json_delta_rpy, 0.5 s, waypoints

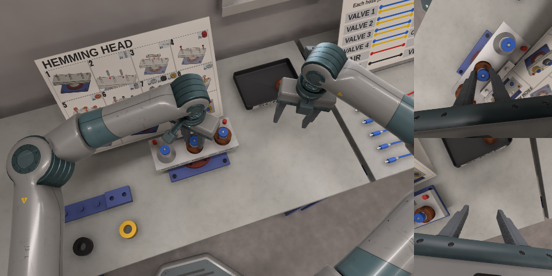R 538 -417 183, 0 0 -100, -43 -90 0, 70. L 556 -141 147, 0 0 -100, 64 77 0, 32. Base. Camera 233 -95 959, 37 -9 -93, -24 -97 0

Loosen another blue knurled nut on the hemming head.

{"right": {"position": {"x": 0.1, "y": -0.1, "z": -0.2}, "rotation": {"roll": -0.1, "pitch": 0.0, "yaw": 0.0}}, "left": {"position": {"x": -0.4, "y": 0.3, "z": -0.1}, "rotation": {"roll": 0.1, "pitch": 0.1, "yaw": 54.1}, "grip": 0.16}, "base": {"forward": 0.0, "left": -0.1, "turn_left": 0.0}}
